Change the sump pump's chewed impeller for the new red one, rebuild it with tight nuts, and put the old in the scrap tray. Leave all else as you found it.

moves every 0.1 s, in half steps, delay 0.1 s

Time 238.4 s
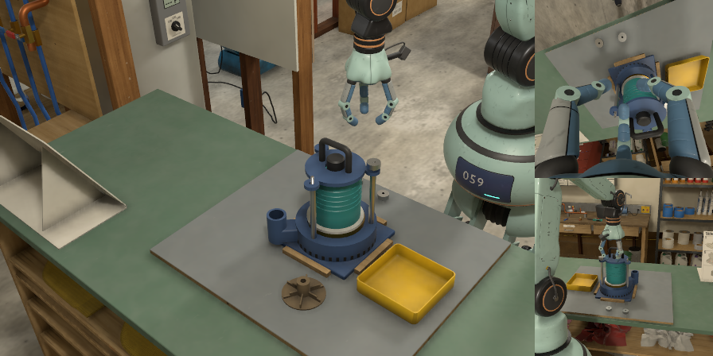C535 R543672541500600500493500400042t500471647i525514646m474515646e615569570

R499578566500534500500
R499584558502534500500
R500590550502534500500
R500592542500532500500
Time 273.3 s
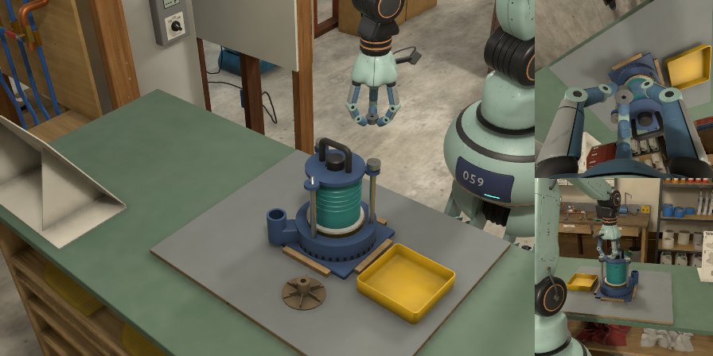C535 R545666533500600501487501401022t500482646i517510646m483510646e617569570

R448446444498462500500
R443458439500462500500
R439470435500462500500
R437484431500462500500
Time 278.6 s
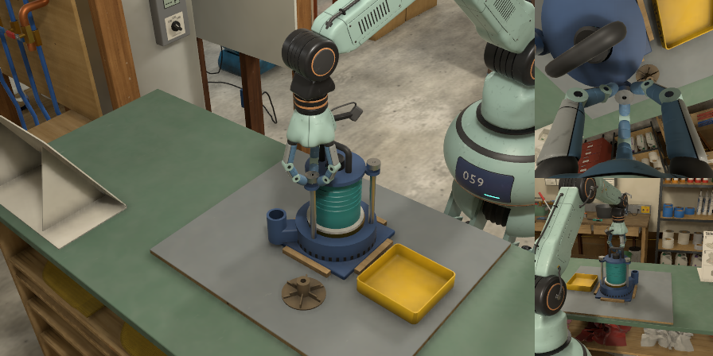C535 R514678499500600500483500401023t500482646i518510646m483511646e583592546

R500498500500494500500t500491500i507504500m493503500
R498494500500496500500t500491501i507504501m492504501
R508494494i505503501m495502501
R522498484
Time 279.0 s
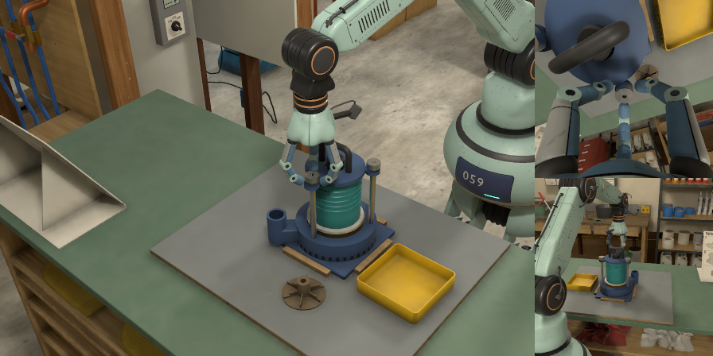C535 R514677498500600500487500401040t500472646i524514646m475515646e583592546

R526500476
R518500470
R506500466
R498500460
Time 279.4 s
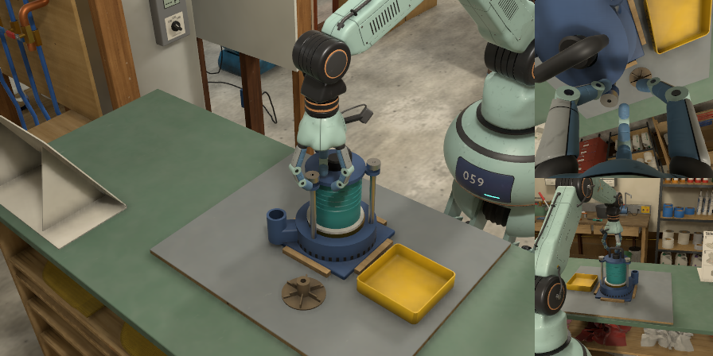C535 R518677492500600500487500401041t500471646i525514647m475515647e585592543

R480500468
R462500484
R450502502
R442500517t500497501
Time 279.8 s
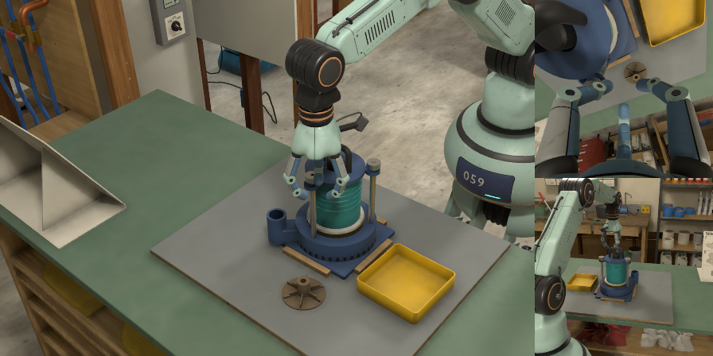C535 R512677487500600500487500401038t500477645i525514647m475515647e580599539

R460504534t500493502
R488504542t500492502
R518498532t500497501
R540498512t500501500
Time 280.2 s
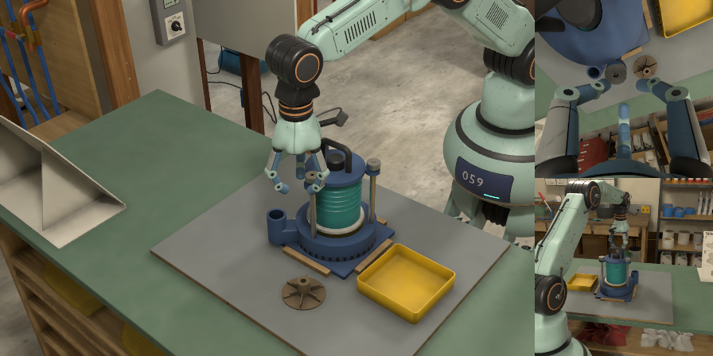C535 R507677494500600500487500401042t500470647i525514647m475515647e577599542

R550500496t500501500
R552500486t500503499
R536500472t500505499
R512500462t500505499
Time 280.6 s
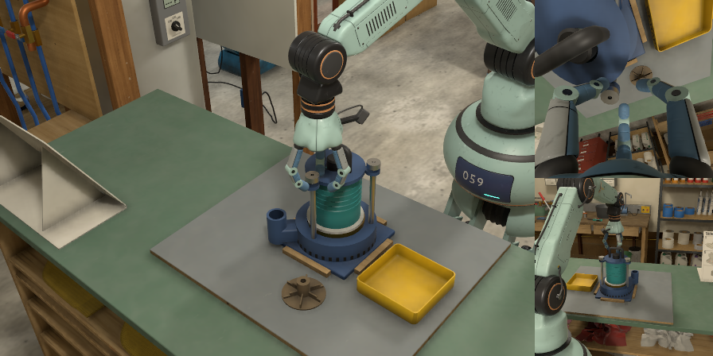C535 R518677492500600500487500401042t500470647i525514647m475515647e585592543

R482502470t500501500
R458500484
R448500500
R444500518t500496501
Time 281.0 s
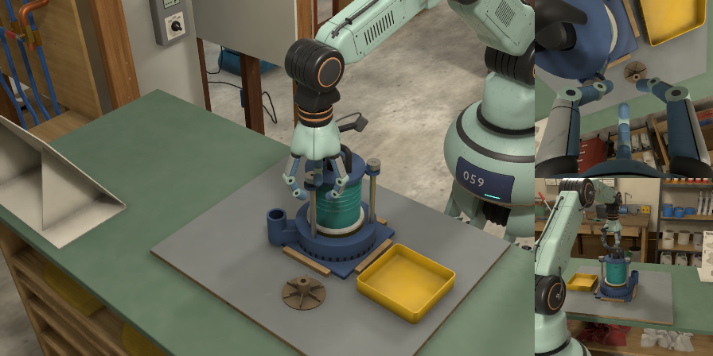C535 R513677487500600500487500401038t500476645i525514647m475515647e581597540

R462504534t500493502
R488504542t500492502
R518498532t500497500
R540498512t500501500
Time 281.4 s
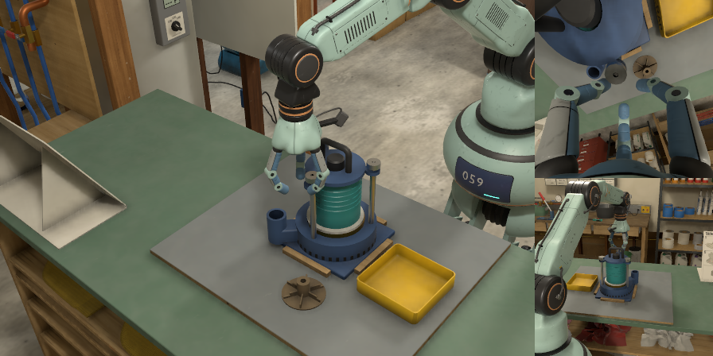C535 R508677495500600500487500401043t500469647i525514647m475515647e579597543

R550500496
R554502486
R536500472t500506499
R510500462
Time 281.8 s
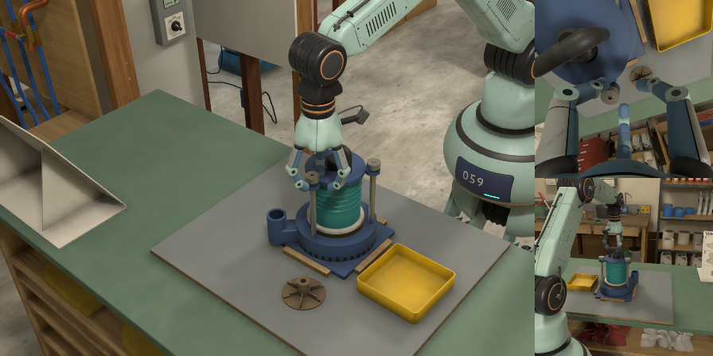C535 R517677493500600500487500401042t500469647i525514647m475515647e584592544

R482502468t500501499
R460500484
R450500502t500499500
R444500518t500496501
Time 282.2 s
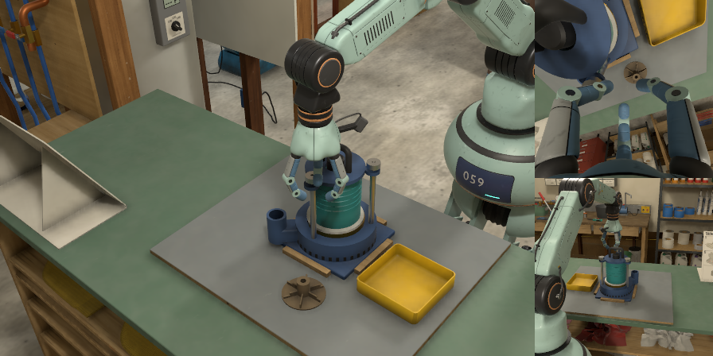C535 R512677487500600500487500401038t500477645i525514647m475515647e580599539

R460504534t500493502
R488504542t500492502
R518498530t500497501
R540498512t500501500
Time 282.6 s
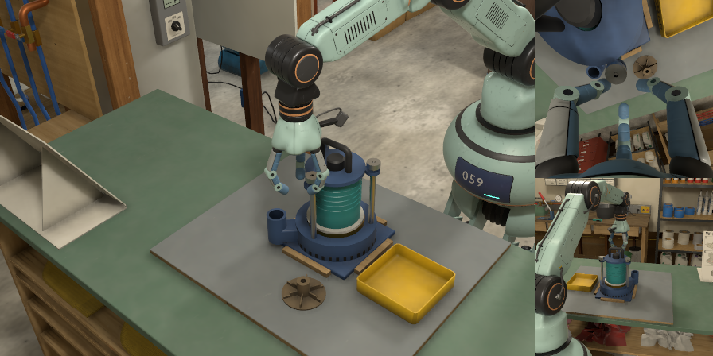C535 R508678494500600500487500401043t500469647i525514647m475515647e578598543

R550500496
R554500486
R538500474t500505499
R510500462t500505499
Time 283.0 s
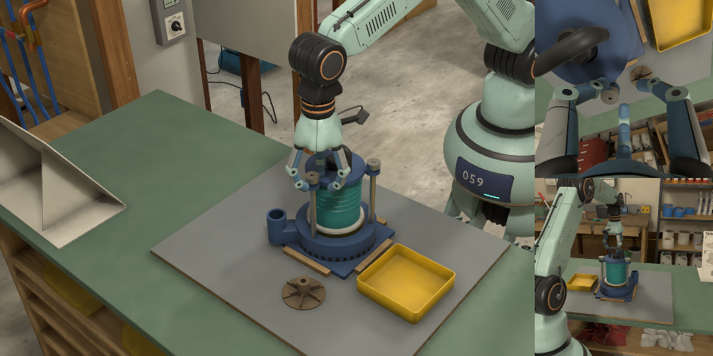C535 R517677493500600500487500401042t500469647i525514647m475515647e584592544

R480502468t500501500
R458502484
R450500502t500499500
R444500518t500496501
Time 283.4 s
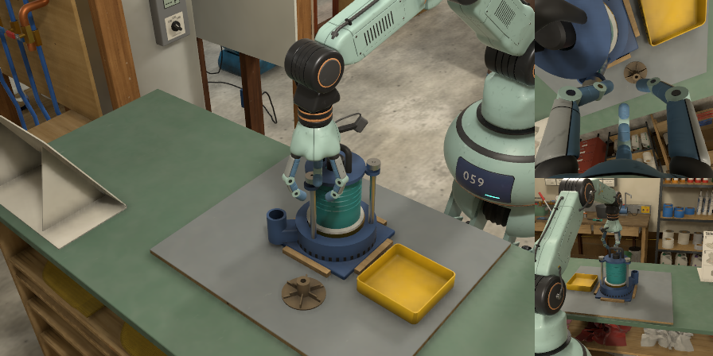C535 R512677487500600500487500401038t500477645i525514647m475515647e580599539

R460504534t500493502
R488504542t500492502
R520498530t500497501
R542498510t500501500
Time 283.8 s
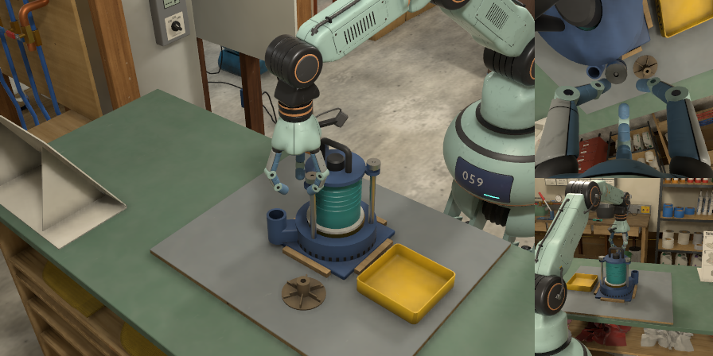C535 R508678494500600500487500401043t500469647i525514647m475515647e579597543

R550500496
R552500488
R536500474t500506498
R510500462
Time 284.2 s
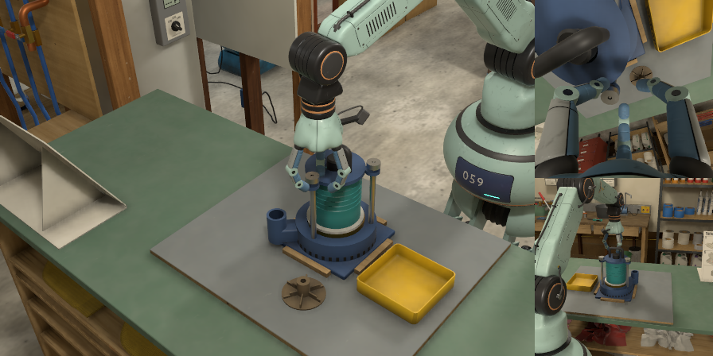C535 R517677493500600500487500401042t500470647i525514647m475515647e584592544

R482502468t500501500
R458502482t500499500
R448502500
R444500518t500496501
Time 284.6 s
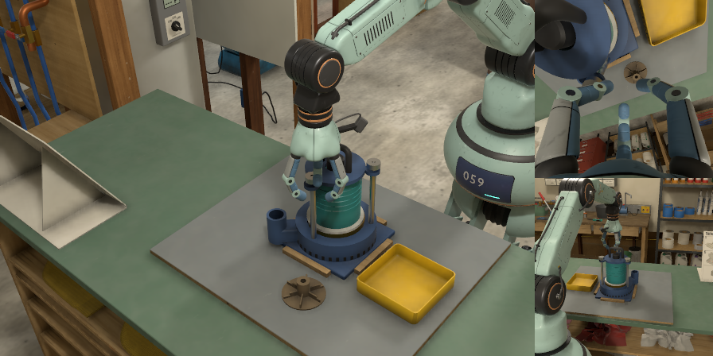C535 R513678487500600500487500401038t500476645i525514647m475515647e581597540

R460502522t500493502
Rt500492503
Rt500498501
Rt500501500
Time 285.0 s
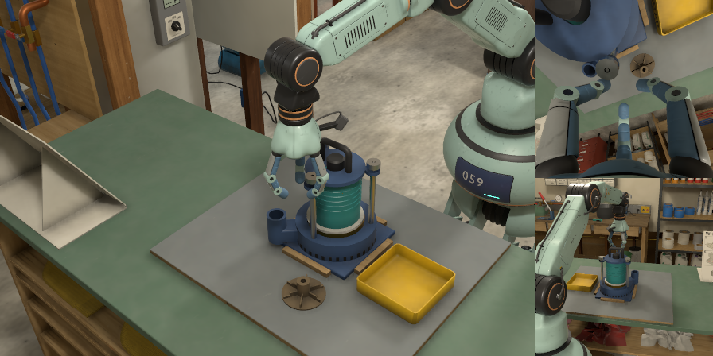C535 R507678490500600500487500401043t500469647i525514647m475515647e576601540

hold
R500500514
R504500530
R520500528
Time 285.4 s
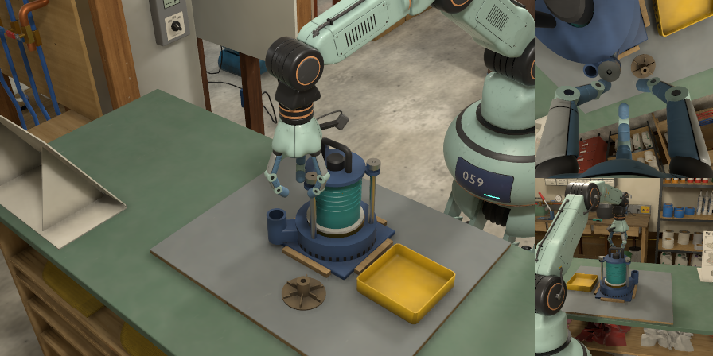C535 R507678493500600500487500401042t500471647i525514647m475515647e577599542

R540500512
R550500496
R554500486
R538500472t500505499
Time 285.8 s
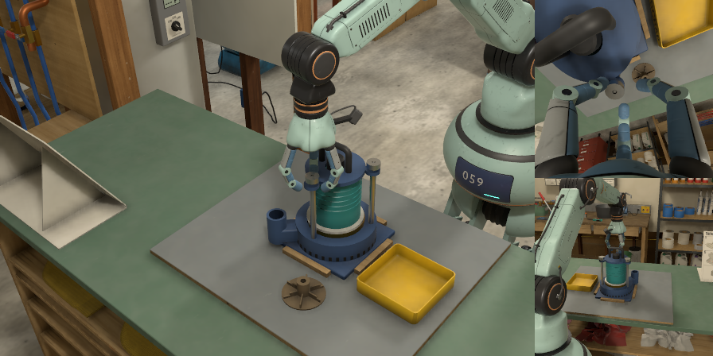C535 R516678494500600500487500401044t500468647i525514647m475515647e584592544

R510500462t500504499
R480502470
R458500484t500500499
R450500500t500499500
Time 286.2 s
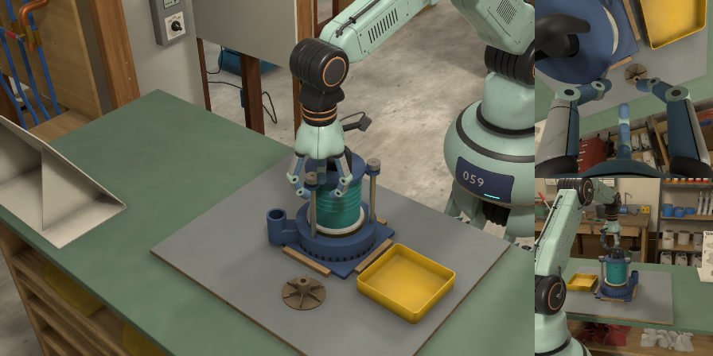C535 R515678487500600500487500401039t500475646i525514647m475515647e581597540

R444500518
R460504534t500493503
R488504542t500492503
R518498530t500497501
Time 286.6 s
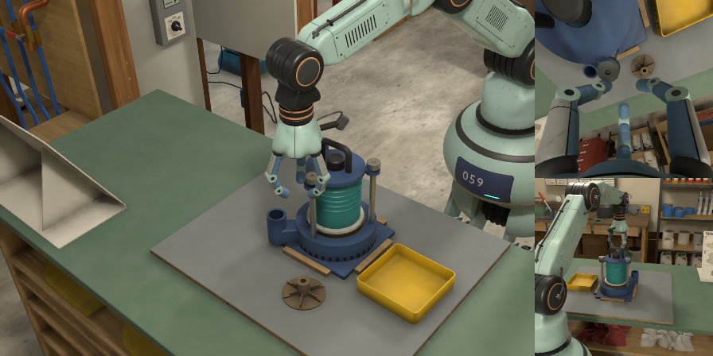C535 R507678493500600500487500401042t500470647i525514647m475515647e577599542

R542498512t500501500
R550500496
R552502486
R536502474t500505498
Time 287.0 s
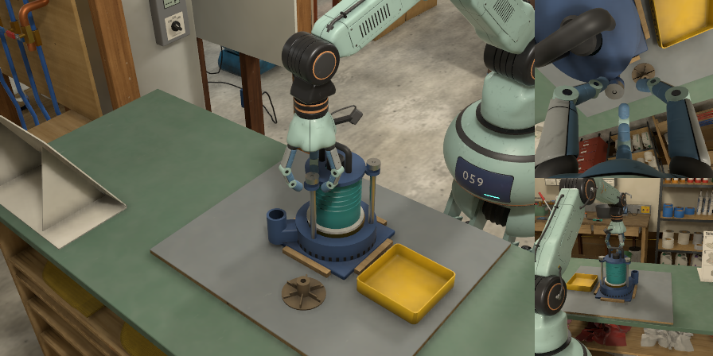C535 R515678495500600500487500401044t500467648i525514647m475515647e582594544

R510500462t500505498
R482500468t500501499
R460500484
R450502502t500499501
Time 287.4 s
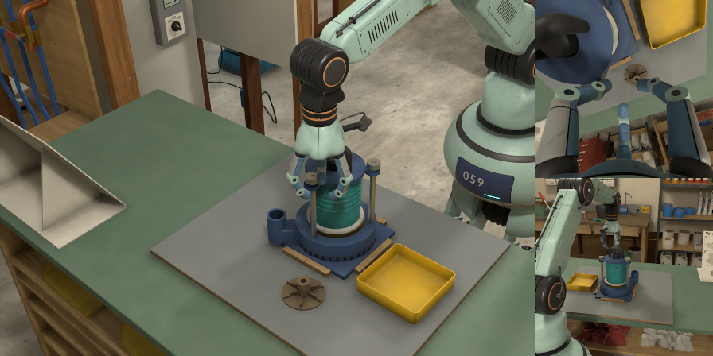C535 R516678488500600500487501401040t500473646i525514647m475515647e583595541

R444500518
R460502534t500493503
R486504542t500492502
R518500530t500497500
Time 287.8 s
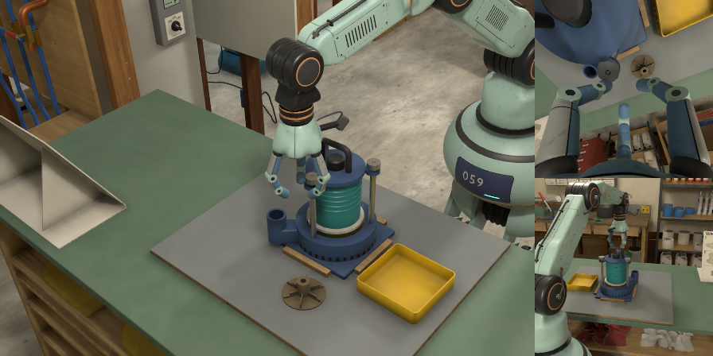C535 R507678493500600500487500401042t500471647i525514647m475515647e577600542

R542498512t500500499
R550498496
R552500486t500503499
R538500474t500506499
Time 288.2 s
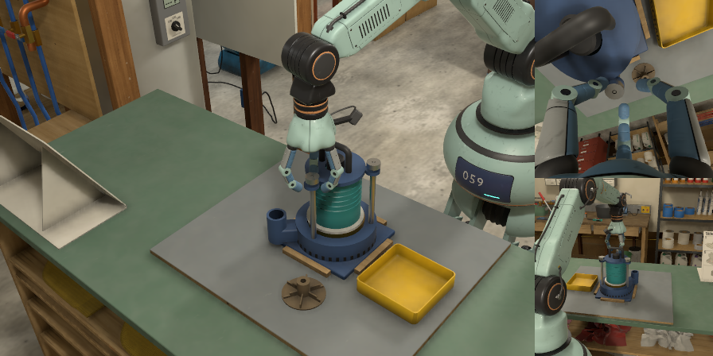C535 R515678494500600500487500401045t500466647i525514647m475515647e582594544

R512500462
R482502468t500501500
R458502484
R448500502
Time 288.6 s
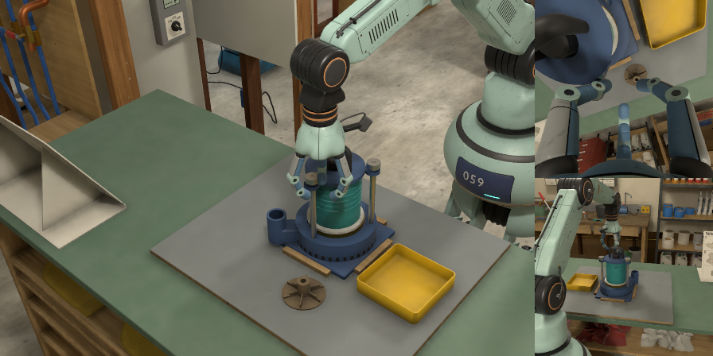C535 R516678488500600501487501401040t500473646i525514647m475515647e583595541

R444500518
R460502534t500493502
R488504542t500492503
R518500530t500497501
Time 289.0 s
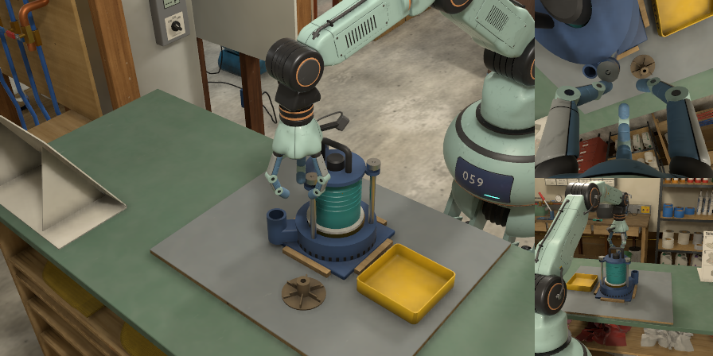C535 R506678492500600500487501401041t500471646i525514647m475515647e577601540

R542498512t500501500
R550498496
R552500488
R534500496t500505499
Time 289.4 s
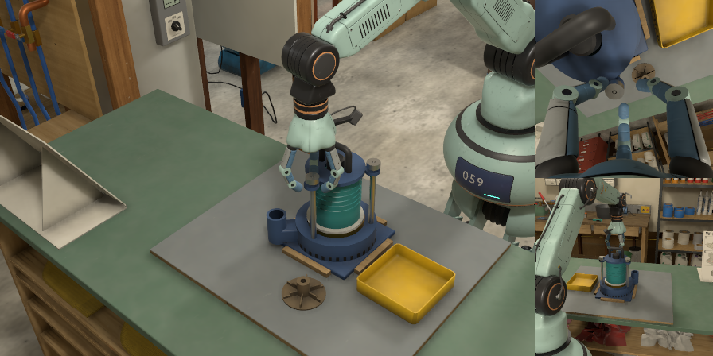C535 R515678495500600500487500401044t500467648i525514647m475515647e582594544

R506500514t500504499
R484502526t500501500
R474500526t500503500i498499500m502499500
R478500516500470500500t500504498i495497498m505497498
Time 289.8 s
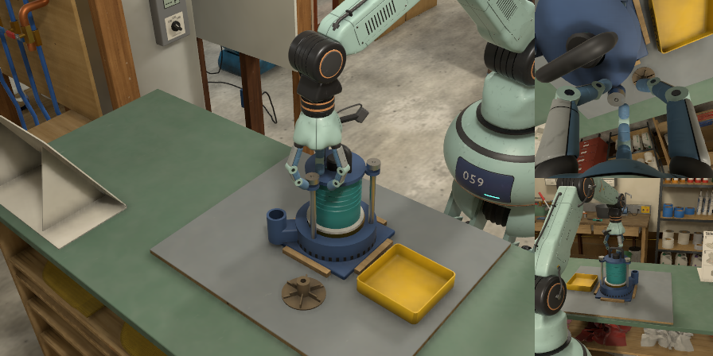C535 R515678497500600500487500401041t500472647i525514647m475515647e584591545

R490500506500426500500t500501500i499499500m501499500
R498502500500402500500t500507498i492495497m508495497
R500500500500398500500t500499501i501500501m499500501
R500500500500398502500t500509501i492496501m508495501
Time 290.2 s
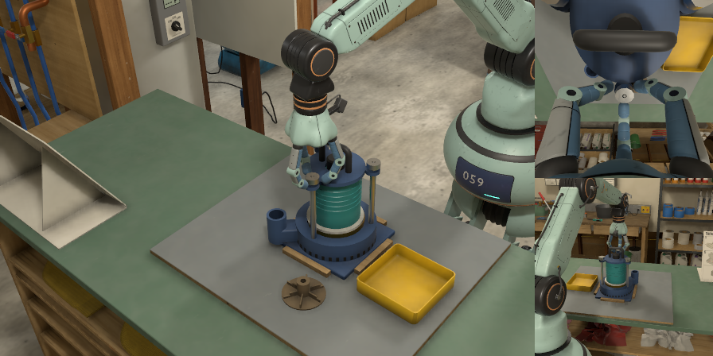C535 R513678499500600500540500408030t500476646i520511645m480512645e583592546

R500500500500396502500t500504499i494497498m506497498
R502500500502426500500t500501500i500500501m500500501
R502500500502468500500t500503499i497498499m504498499
Rt500513495i486491493m516492493
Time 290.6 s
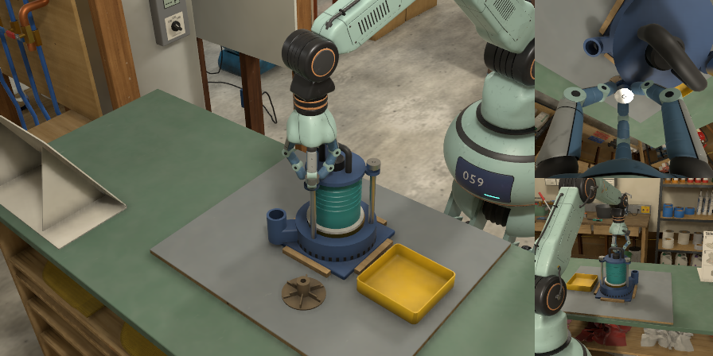C535 R513678499500600500586500449026t500479646i518510646m481510646e583592546

R500500500t500520491i476486486m525487486
Ri479488487m523488486
hold
Rt500517492
Ri479488487
Rt500518491i478488486m523488486
hold
Rt500519490i477487485m524487485
R500500500500532500500i476486485m525487484
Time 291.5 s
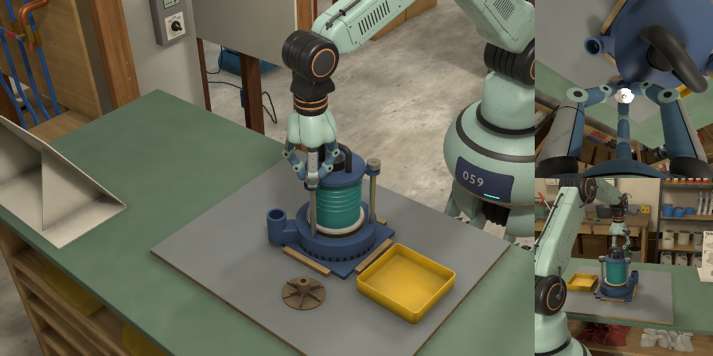C535 R513678499500600500586501449020t500482646i516509646m483509646e583592546

R500500500498576500500t500520489i476486484
R502500500498602500500m525486484
R502498500500608500500t500521488i472487482m526483481
R500498500500610498500t500523487i470487480m528481479
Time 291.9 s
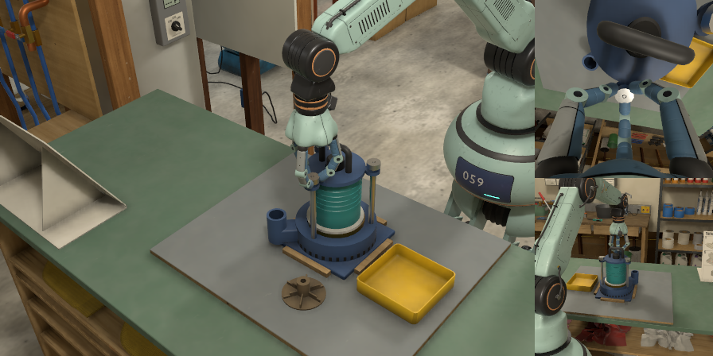C535 R513678499500600500536500407020t500483645i517506645m485512646e583592546

R500498500500608500500t500519490i473492484m523481483
R500498500500596500500t500517491i475493486m520482485
R500498498500574500500t500518490i473493484m521480483
R498498500500562500500t500515493i476496488m518482487
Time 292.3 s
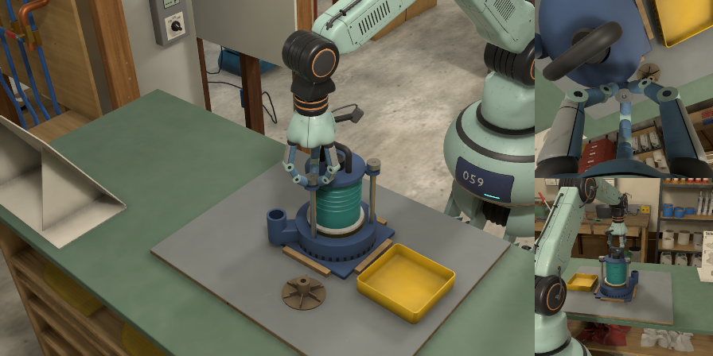C535 R514678499500600501467501405020t500483645i517506645m485511646e583592545

R498498500498560500500t500517491i474495486m520481485
R498498500498560500500t500520489i470494483m522479482
R498498500500560500500t500523487i468492480m525477479
R498498500500548500500i467493480
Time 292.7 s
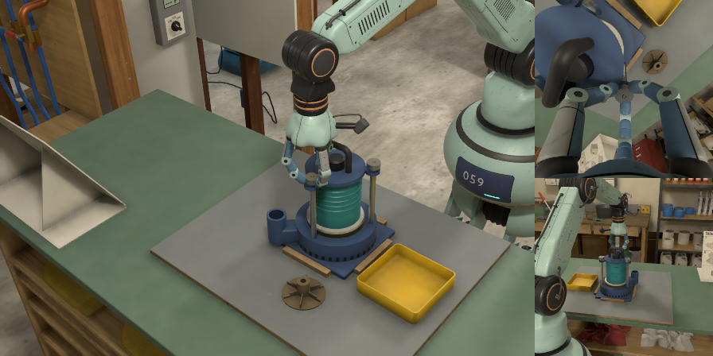C535 R514678499500600500430500428019t500483645i517505645m486512646e583592546

R498498500500532500500m524475478
R498498500500524500500i466496480
R500500500500492500500i466497480m523473478
hold
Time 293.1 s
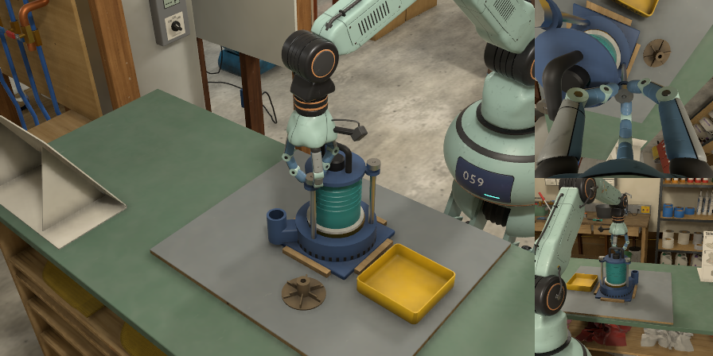C535 R514678498500600501422501437019t500483645i516505645m486512646e583592545

hold
Rt501522487i466497480m523473478
hold
R498500502500496500500t500513494i481494490m515484490
R498500502500484500500t500501500i498500500m502498500
